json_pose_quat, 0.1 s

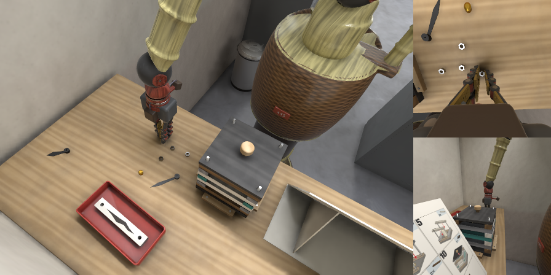R 510 -274 23, -1 0 -100, 10 -100 0, 12. Base. Camera 813 65 695, -48 -27 -83, -60 80 8
{"arm": {"position": [0.510, -0.274, 0.023], "rotation": [0.001, 0.999, 0.049, -0.004], "gripper": 0.012}, "base": [0.000, 0.000, 0.000]}

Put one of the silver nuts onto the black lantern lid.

{"arm": {"position": [0.510, -0.274, 0.022], "gripper": 0.006}}
